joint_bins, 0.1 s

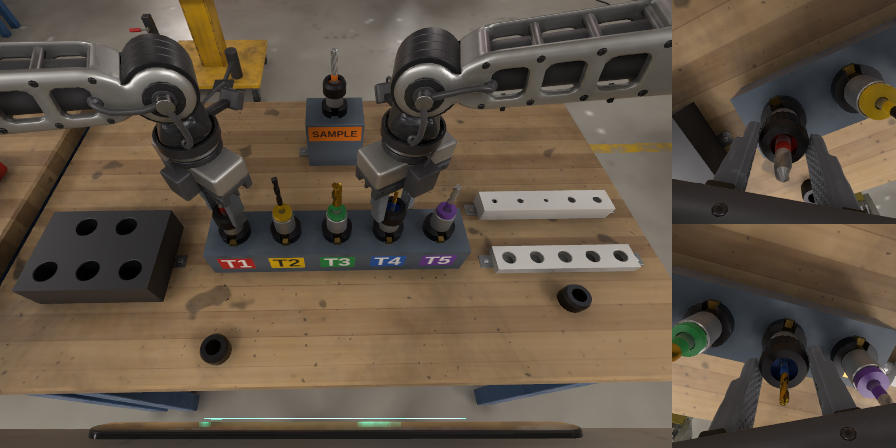R joints 91 30 -106 108 -94 75 -130, 393 -84 129, 0 0 -100, 48 -88 0, 41. L joints 83 46 -98 114 -99 80 -147, 389 161 126, 0 -1 -100, -59 -81 1, 41. Torso joints 481. Base. Head 0 57. Camera 110 -1 520, 54 0 -84, 0 -100 0

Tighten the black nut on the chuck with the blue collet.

129 128 128 129 128 128 171 2 129 128 128 128 129 129 128 71 127 128 128 128 128 128
